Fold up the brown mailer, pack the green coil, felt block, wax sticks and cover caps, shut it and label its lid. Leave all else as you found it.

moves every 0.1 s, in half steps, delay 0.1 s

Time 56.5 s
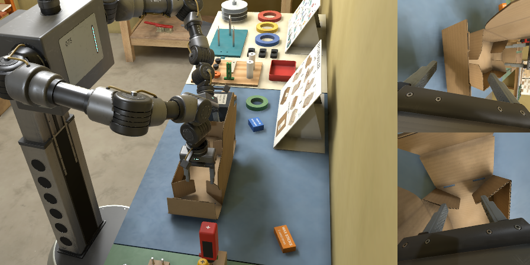C538 R491760516501600501402501520071e452662477 L502762587512566425460435436110e483677690

L494518463
L495496470500500500500
L497476475
L497464477
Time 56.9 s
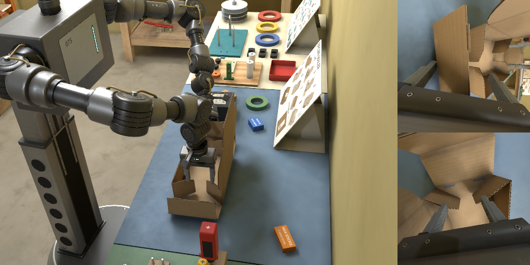C538 R491760516501600501402501520071e452662477 L501765580511566425459435436110e486682683

L496458472e513476490
L496458468e515478485
L495460459e518480477
L493464454e519488471
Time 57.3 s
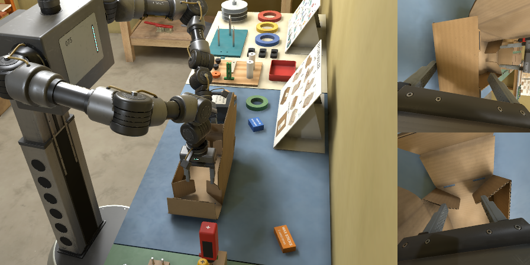C538 R491760516501600501402501520071e452662477 L499756575512566426460435436110e489678680

L493474454e517494470
L495482459500500500487e515498469
L502496475e508502480
L507504488500502500464e504502491
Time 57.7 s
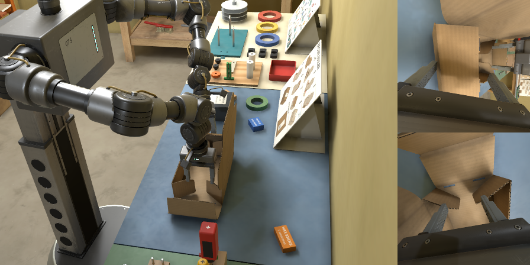C538 R491760516501600501402501520071e452662477 L498752567512566426460435436097e491677675

L510514502e498506499
L511518505500500500474e498508499
L511518500513494499500e510494480
L509516493528488496495e524482452
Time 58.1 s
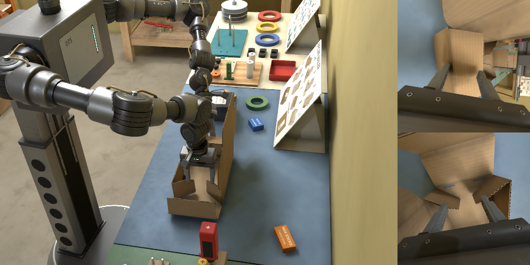C538 R491760516501600501402501520071e452662477 L500755568512568427460436434058e492677674

L512512487536486491500e534468428
L512512487538484492500
L515512489538484492500
L517514490540484493500
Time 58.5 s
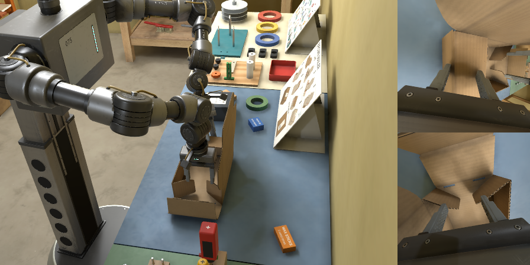C538 R491760516501600501402501520071e453662477 L502757566522582447465456417055e498671659

L518516492541484491500
L516516492541484491500
L513520495541484491500
L510524496538484492497
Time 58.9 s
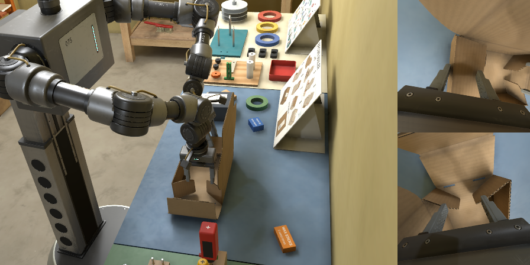C538 R491760516501600501402501520071e453662477 L504760565531591472472480406055e501666636

L508530501534486492500
L507538503528488494500
L506542511519492497485
L507542516510496498470
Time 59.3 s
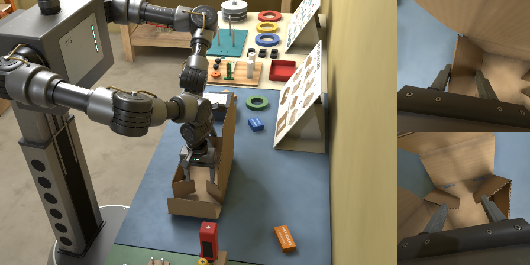C538 R491760516501600501402501520071e453662477 L505766566536593491479499402040e499669620

L507536520503500499500
L507530516500500500480
L505532515
L504530506
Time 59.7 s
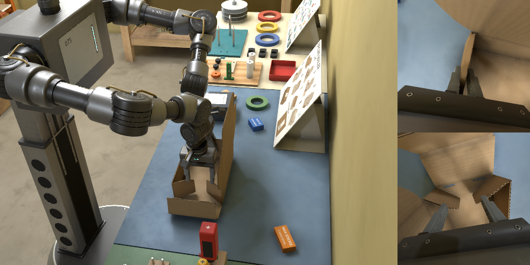C538 R491760516501600501402501520071e453662477 L506770569537593492480500402011e499671621

L502532501
L503532499e496516494
L502532501499500502497e497512497
L503534499e495516496
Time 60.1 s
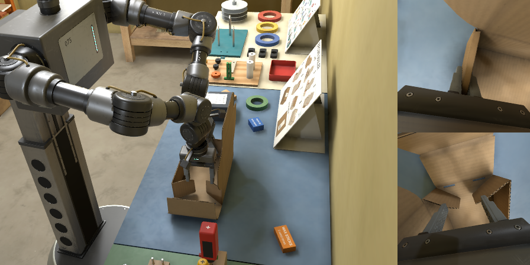C538 R491760516501600501402501520072e453662477 L506773569538592492479500402009e498673621

L502536501
L502538501
L502540501
L503542499
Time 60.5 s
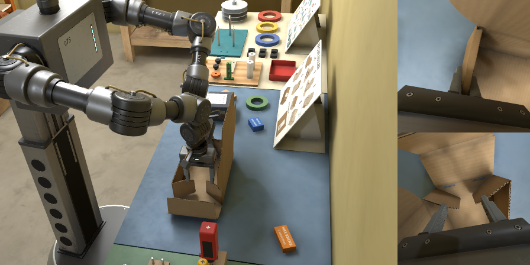C538 R491760516501600501402501520071e453663478 L506774569537593492480500402009e498673621

L503544499
L504544500499502497507
hold
L507538499
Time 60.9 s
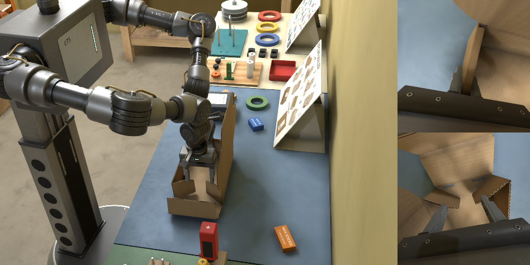C538 R491760516501600501402501520071e453663478 L505776569533594493480500402010e498674621

hold
hold
hold
hold
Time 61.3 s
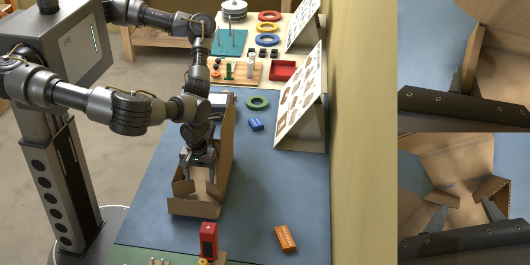C538 R491760516501600501402501520071e453663478 L505776569533594493480500402010e498674621

R500480494500484494500 L509534499498502490510
R499446491502468484539 L509534499498502490504
R501426487503450471500
R502432486506440466500 L510534498
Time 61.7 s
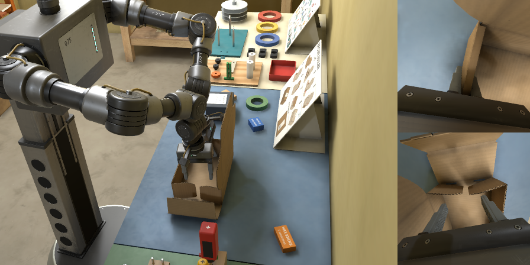C538 R490751515510599503401510503074e449656470 L505776569531595493479500402014e498674622

R497446475506434464500
R494458463506434464500e429470399
R490472450507436462500
R487484443507436462500 L511532500
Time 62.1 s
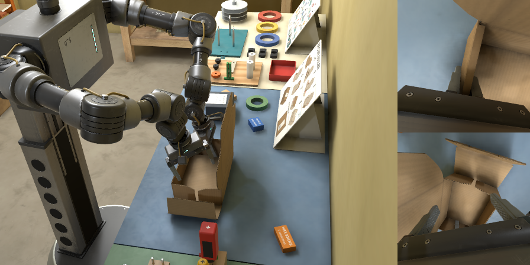C538 R488742509531594515414535462110e437650452 L505776569531595492479499402014e498674622

R487496438506436464500 L513524501
R485502437506434464500 L513516501
R485508437507434462500
R485514442507436462500 L511516500
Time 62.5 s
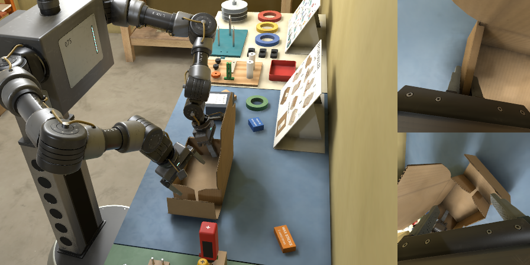C538 R484741499542585532443552437110e420654437 L505776569532595493479499402014e498674622

R487528447507434462500e421538461
R491544459507436462500e452538480
R493562469506440464500 L508520501
R496570479504448469500 L508520501499498491500
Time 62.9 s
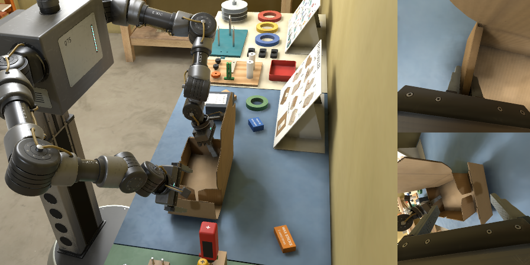C538 R481746490543572554489564424110e405661429 L505776569533594492479499402014e498674622

R500550489502466479500
hold
hold
hold
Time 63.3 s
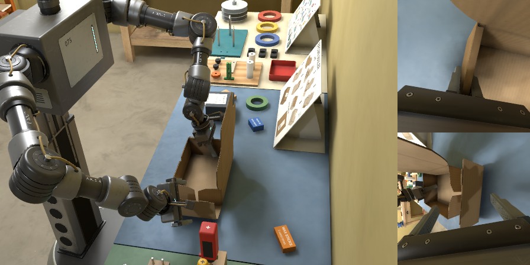C538 R481754488540566564512565425110e405668430 L505776569533594492479499402014e498674622

hold
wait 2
R507504499
R507506499
R507506499
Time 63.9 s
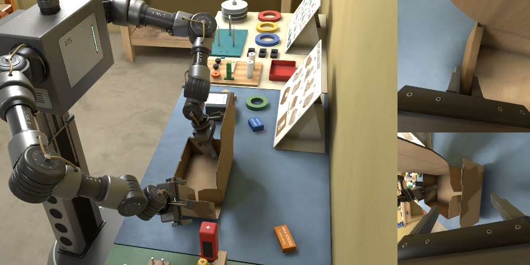C538 R481754488540566563511565425110e405668430 L505776569533594492479500402014e498674622

hold
hold
R505508504
R506536526
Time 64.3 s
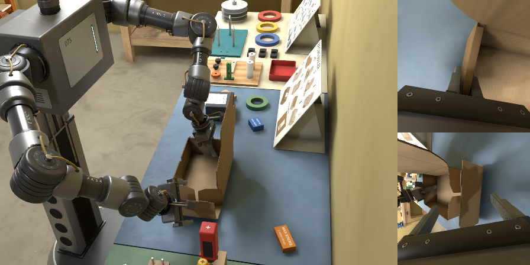C538 R481755488540566563511565425110e405669430 L505776569533594492479500402014e498674622

R511564548502500501500
R512568555
R513548547
R512518535
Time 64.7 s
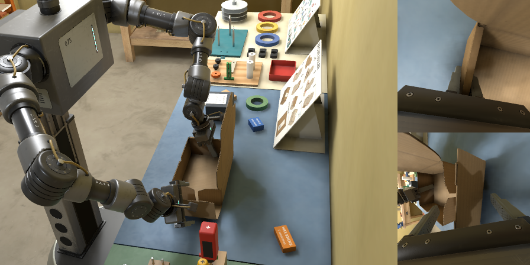C538 R483764495540566564511566426110e410676434 L505776569533594492479500402014e498674622

R507498529
R509478521
R507466520
R509460525
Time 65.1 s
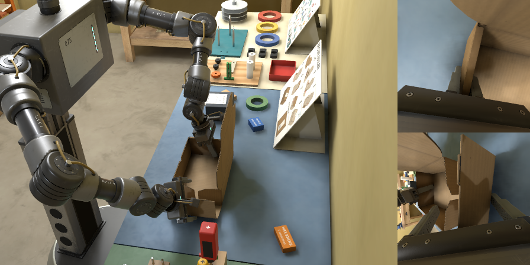C538 R484764501540566564511566425110e412677436 L505776569533594492479500402014e498674622

R510460532
R512462539e519478506
R514464545
R513474542
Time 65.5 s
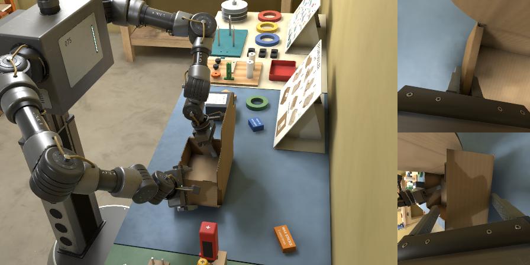C538 R485756506540566564511566425110e414673435 L505776569533594492479500402014e498674622

R513484538500500500487
R513496521
R512504507501498498463
R510514496
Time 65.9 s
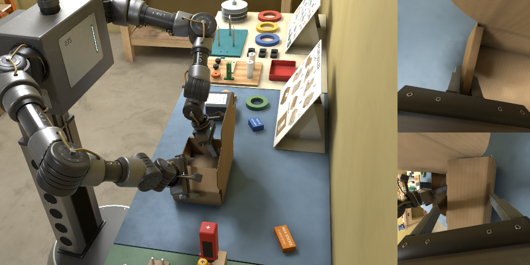C538 R487752513540566563511565425092e417671437 L505776569533594492479499402014e498674622

R508518490500500500472
R511520494488506504500
R514518502474512506496
R518514508464514509500
